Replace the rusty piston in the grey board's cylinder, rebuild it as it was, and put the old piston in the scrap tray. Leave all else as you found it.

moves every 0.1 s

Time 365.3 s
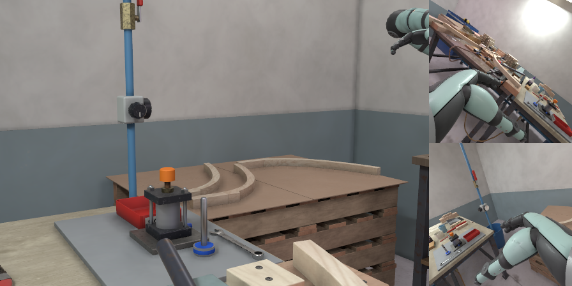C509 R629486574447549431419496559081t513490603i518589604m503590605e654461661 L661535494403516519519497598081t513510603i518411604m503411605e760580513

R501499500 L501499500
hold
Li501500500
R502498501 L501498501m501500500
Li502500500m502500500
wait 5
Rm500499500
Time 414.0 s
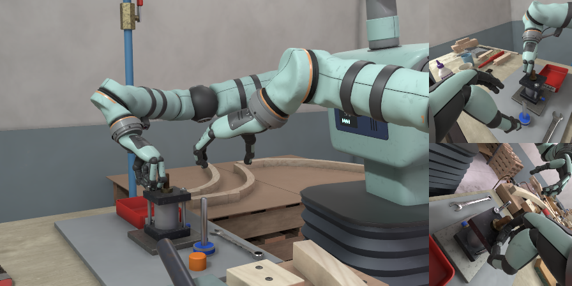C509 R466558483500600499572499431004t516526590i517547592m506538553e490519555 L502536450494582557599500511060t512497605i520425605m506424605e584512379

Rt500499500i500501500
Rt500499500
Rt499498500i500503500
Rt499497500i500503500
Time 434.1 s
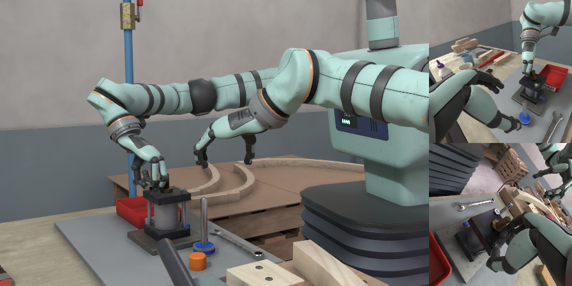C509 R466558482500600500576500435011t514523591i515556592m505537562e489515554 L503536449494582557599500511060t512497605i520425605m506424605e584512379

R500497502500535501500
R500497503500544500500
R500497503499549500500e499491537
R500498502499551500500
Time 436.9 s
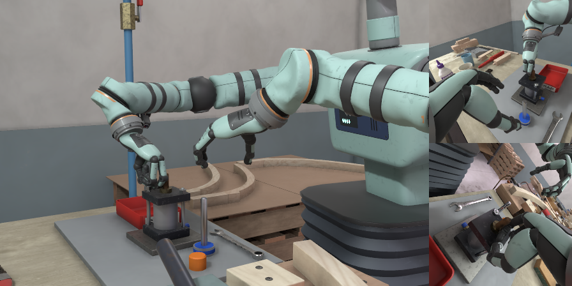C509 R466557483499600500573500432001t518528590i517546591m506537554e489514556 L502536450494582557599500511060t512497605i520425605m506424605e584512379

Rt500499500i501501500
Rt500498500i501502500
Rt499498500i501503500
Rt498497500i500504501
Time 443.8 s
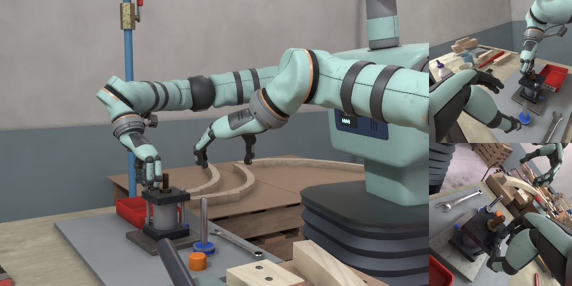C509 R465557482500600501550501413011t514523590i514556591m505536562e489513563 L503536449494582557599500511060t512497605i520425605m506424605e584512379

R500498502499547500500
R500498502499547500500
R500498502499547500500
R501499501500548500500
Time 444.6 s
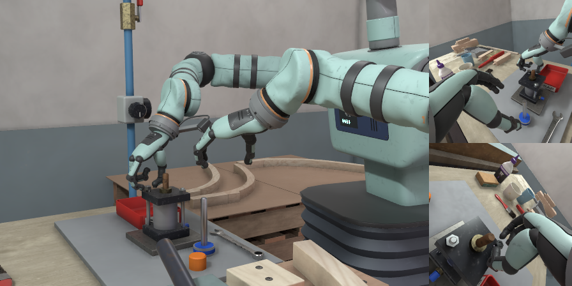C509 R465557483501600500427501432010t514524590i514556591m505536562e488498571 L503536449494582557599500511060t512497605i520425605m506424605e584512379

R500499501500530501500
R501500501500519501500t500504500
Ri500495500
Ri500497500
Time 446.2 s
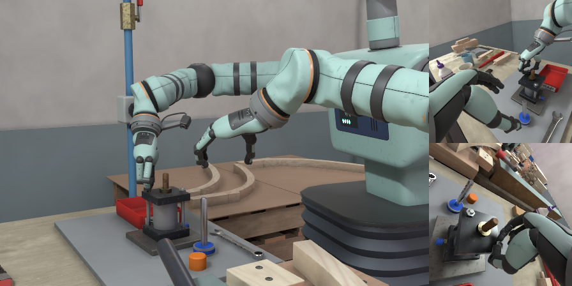C509 R465557482499600501501501400003t515527590i517548592m505536555e488507574 L503536450494582557599500511060t512497605i520425605m506424605e584512379

R501499499499459500500
R501499499500459499500
R502499499500461499500
R502499499500466500500
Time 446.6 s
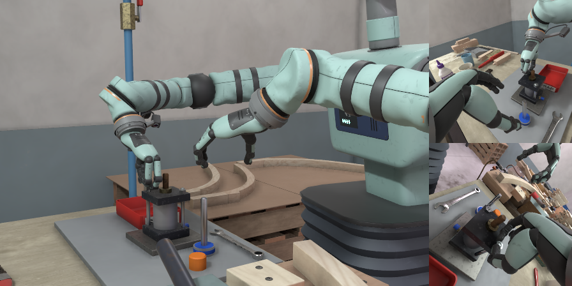C509 R465557483500600500557500418003t516527591i517548592m505537553e488512561 L503536450494582557599500511060t512497605i520425605m506424605e584512379

R502499498500474500500
R502499499500484500500t500505498i500496498
R502499499500493500500t499500500i500500501
Rt499499500i500501500
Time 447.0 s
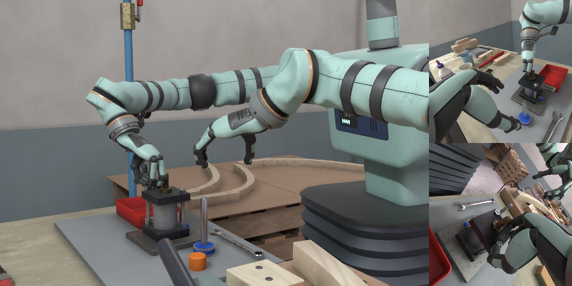C509 R465557482500600500577500436004t517526591i517548592m505537553e489512553 L503536450494582557599500511060t512497605i520425605m506424605e584512379

Rt499498500i500502500
R501499500500500500500t499498500i500503500
R501499500t499497500i500504500
Rt499496500i499506500m500499503
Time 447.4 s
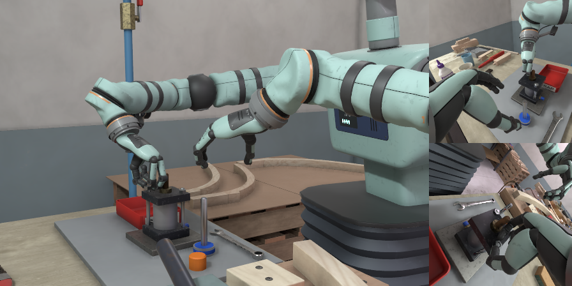C509 R465557482500600500577500436008t516523591i517551592m505537553e489512553 L503536449494582557599500511060t512497605i520425605m506424605e584512379

Rt498496500m500499506
Rt498498500i498503500m500499506
Rt499502500m500500505
Rm500500504
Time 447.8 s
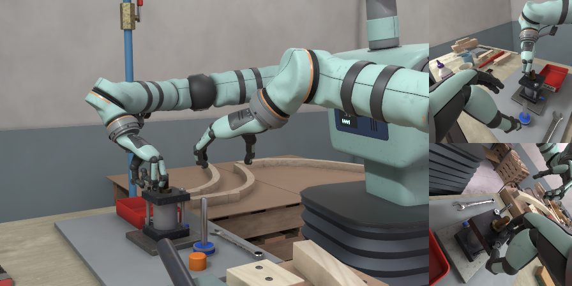C509 R466557482500600500577500436013t514520591i515556592m505536560e489512553 L503536449494582557599500511060t512497605i520425605m506424605e584512379

hold
hold
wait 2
R502499502
hold
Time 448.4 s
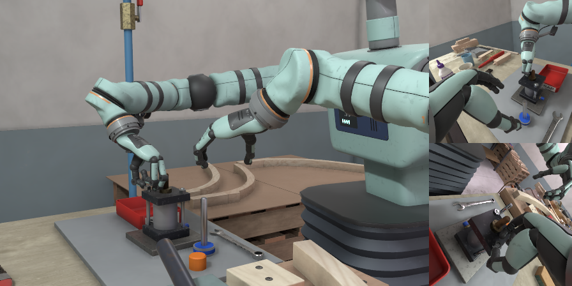C509 R466557482500600500577500436011t514522591i515556592m505536562e489512553 L503536449494582557599500511060t512497605i520425605m506424605e584512379

hold
hold
R501497501500509500500
R501497501500520500500
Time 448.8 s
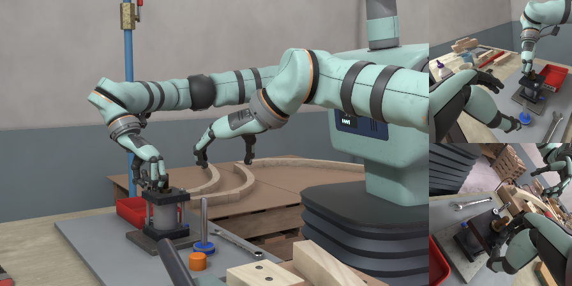C509 R466557482500600500570500429011t514522591i515556592m505536562e489513555 L503536449494582557599500511060t512497605i520425605m506424605e584512379

R500497502500531500500
R500498502500539500500
R500498502500544500500
R500498502500547500500
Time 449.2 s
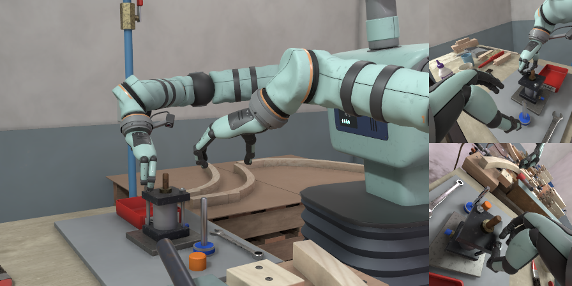C509 R465557482500600501517501401011t514523591i515556592m505536562e488511569 L503536450494582557599500511060t512497605i520425605m506424605e584512379

R500498502499548500500
R501498501499548500500
R501498501500548500500
R501498501500548500500
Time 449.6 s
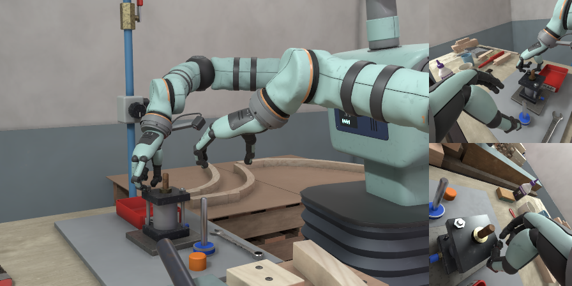C509 R465557483500600501455501411011t514523591i515556592m505536562e489501575 L503536450494582557599500511060t512497605i520425605m506424605e584512379

R501498501499547501500
R500498501499544501500t500502500i500497500
R500499501500535500500t500504500i500495500
R500499501501525500500i501495500
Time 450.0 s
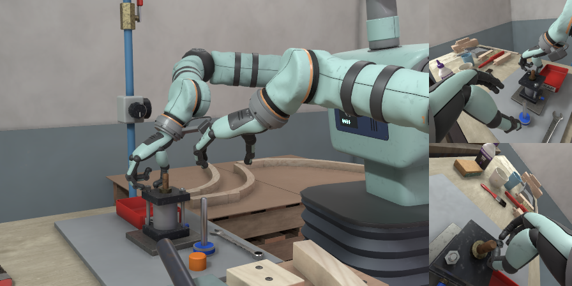C509 R465557483500600500409500458007t514525591i515553592m505536562e488496568 L503536449494582557599500511060t512497605i520425605m506424605e584512379

R500499501500514500500t501503500i501494500
Rt500502500i500500499
Rt500502499
R501499502501499500500t500502499
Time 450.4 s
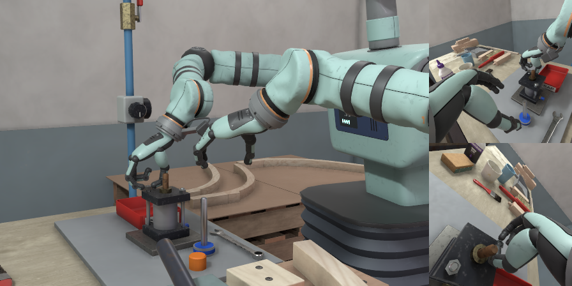C509 R465557483500600500406500465004t514528590i515552592m505536562e488496565 L503536449494582557599500511060t512497605i520425605m506424605e584512379

R501498502500492501500t500503500
R501498501500484501500t500503500
R501499501500474500500t500499500
R500499500500466499500t500501499i500497499m500500499
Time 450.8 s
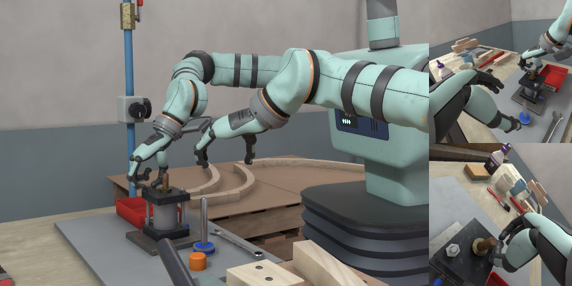C509 R466557483500600501421501439003t515529591i515553591m505536562e488498569 L503536449494582557599500511060t512497605i520425605m506424605e584512379

R500499501499462500500t501505497i501494497m500500498
R500498501499460500500t501508496i502492496m500500497
R499498500499459500500m500500497
R499498500499459500500t499508496i501492497m500500497
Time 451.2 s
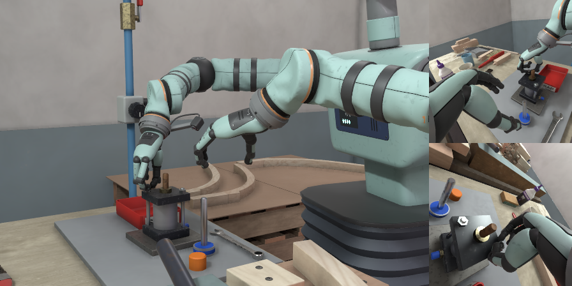C509 R466557482500600501470501405000t517530590i516549590m505536559e489502575 L503536450494582557599500511060t512497605i520425605m506424605e584512379

R499498500499459500500m500500497
R499498500499459500500i501494497
R499499500499458500500t498509496i501493497m500500497
R500499500500459500500
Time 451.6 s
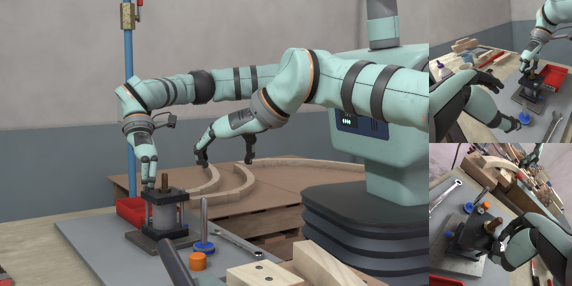C509 R466557482499600500531500405000t518533589i516546590m505536556e488510570 L503536450494582557599500511060t512497605i520425605m506424605e584512379

R501499499500461500500m500500498
R501499499500463499500t499505498i501495498m500501498
R501499499500470499500
R501499499500478500500
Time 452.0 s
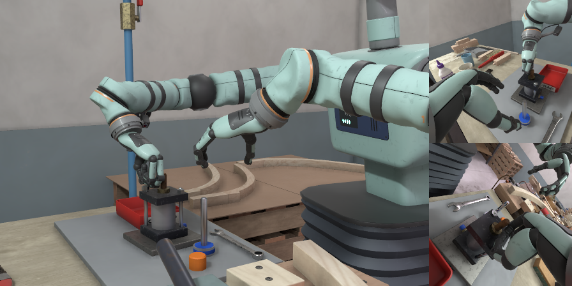C509 R466557482500600500573500431000t518536588i516544589m505537553e489512557 L503536450494582557599500511060t512497605i520425605m506424605e584512379

R501500499500488501500t498501500i500499500m500500502
Rt497493502i499506501m500500505
Rt496488503i498511502m500501507
Rt496486503m500501505
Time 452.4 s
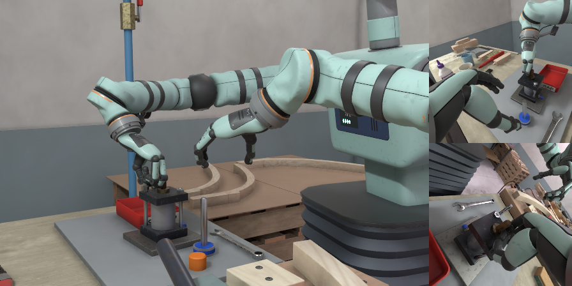C509 R466557482499600499577500436000t518532588i515552591m505537559e489512553 L503536450494582557599500511060t512497605i520425605m506424605e584512379

Rt495486504
R499500501t495487503m500500502
Rt494489503i500502500
hold
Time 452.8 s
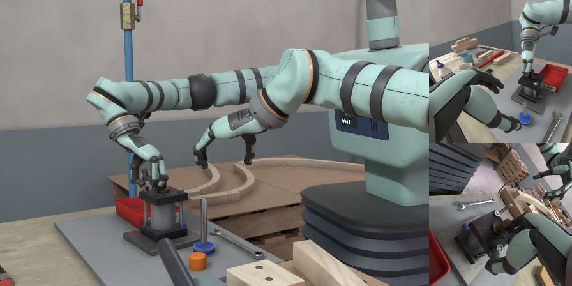C509 R466557482499600500577500436014t514520591i514555591m505538561e489512553 L503536450494582557599500511060t512497605i520425605m506424605e584513379

Rt499501500m500499501
Rt502505499m500499501
hold
hold
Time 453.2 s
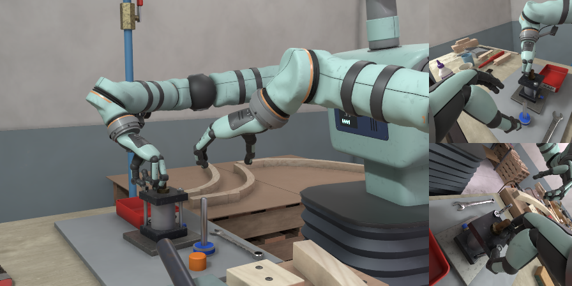C509 R466557482500600500577500436012t514521591i515556591m505537562e489512553 L503536449494582557599500511060t512497605i520425605m506424605e584512379

R500498501500515499500t501502500
R500498501501531499500
R499498502500541500500t500502500
R499498502500546501500
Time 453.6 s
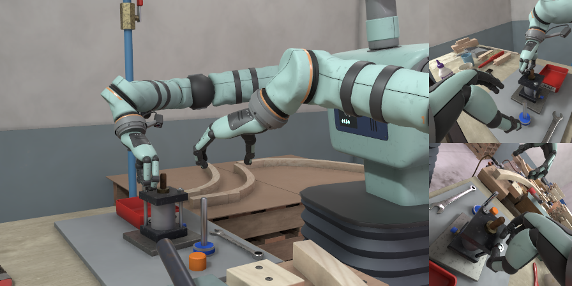C509 R465557482500600501538501407011t515523591i515556591m505537562e488512564 L503536450494582557599500511060t512497605i520425605m506424605e584512379

R499498501500548500500
R499498500499547500500t500502500i500498501
R499499500499543500500t500504500i500495501
R500499501499536500500i500495500
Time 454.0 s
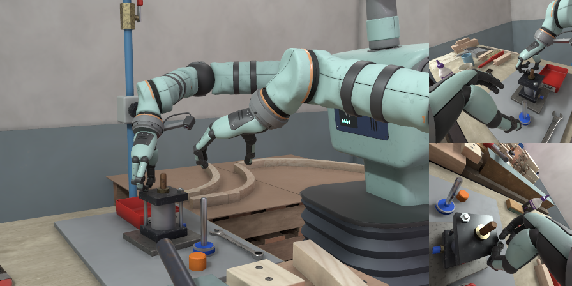C509 R464557482500600501472501404007t514525591i515553592m505537562e488504575 L503536450494582557599500511060t512497605i520425605m506424605e584512379

R500498501499521500500t500503500i500494500
Rt500502500i501494500
R501499501t500497500i501495500
R501499501500498500500t500499499i500498499
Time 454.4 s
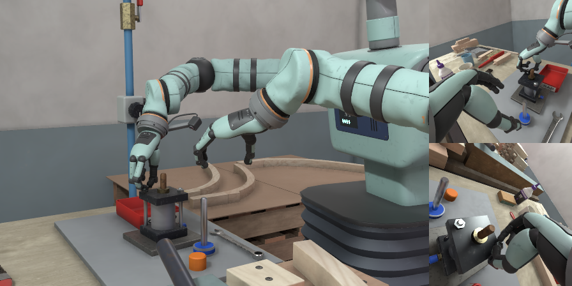C509 R464557482500600500461500408004t514526591i515549593m505537562e489502575 L503536449494582557599500511060t512497605i520425605m506424605e584512379

R501499501500489500500t501503498i501496497m500500499
R501499501500477500500t501508496i502493495m500500497
R501499501500469500500t501508496i502492495
R501499501500466500500t500509496i501490495m500500497
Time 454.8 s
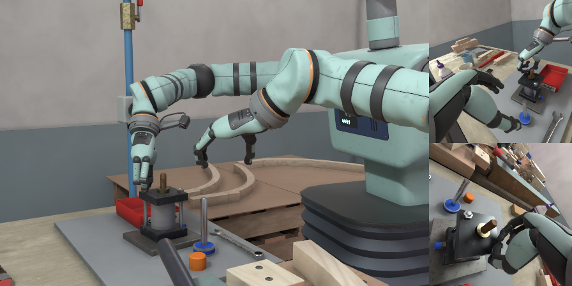C509 R464557482500600500496500400003t515527590i517548591m505537560e488506574 L503536450494582557599500511060t512497605i520425605m506424605e584512379

R501499500499464500500m500500497
R501499500499463500500
R501499500500463500500m500500497
R501500500500464501500
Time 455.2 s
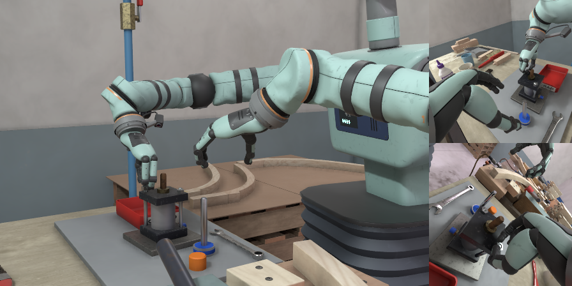C509 R465557482501600500549500413003t515526590i515547592m506537556e488512565 L503536450494582557599500511060t512497605i520425605m506424605e584512379

R501500499500467501500
R501499499500472501500m500500498
R501498499500484500500
R501497499501494500500e503502488
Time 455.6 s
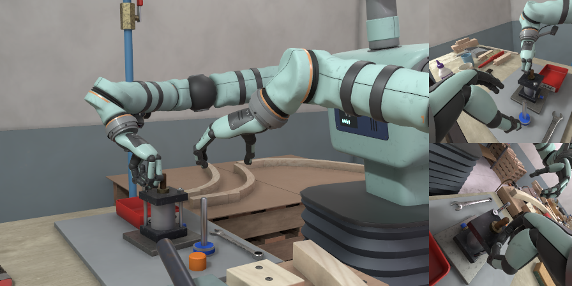C509 R465557482501600499575499434004t516526591i515547592m506537554e489513553 L502536450494582557599500511060t512497605i520425605m506424605e584512379

R501495499i502492495m500501498
R501492500
R502490500
R502489500t500512494i501491495
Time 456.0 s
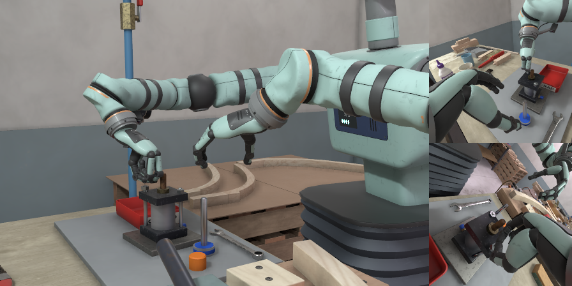C509 R465554481501600500576499434000t515532588i517541588m506538552e489512552 L502536449494582557599500511060t512497605i520425605m506424605e584512379

Rt501507498i500496499
Rt500497503i498504504m500500502
Rt500501503i498502503m500499510
Rt500503502i498501502
